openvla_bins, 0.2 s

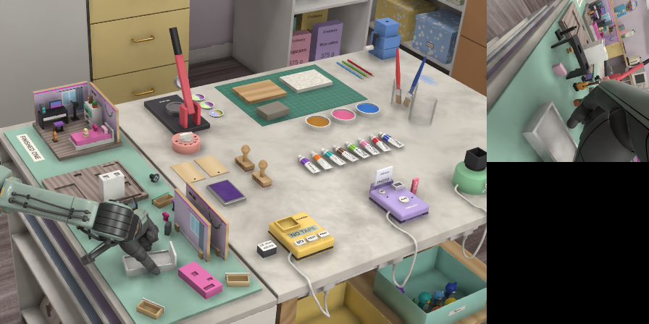R -215 219 1820, 43 67 60, -31 -52 80, 44, tips 20 13 148, 19 99 150, 8 53 89, -13 48 79. Camera 1951, 5 -85 -53

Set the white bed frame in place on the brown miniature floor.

128 130 129 128 128 128 96 128 128 128 128 128 128 128 128 128 128 128 128
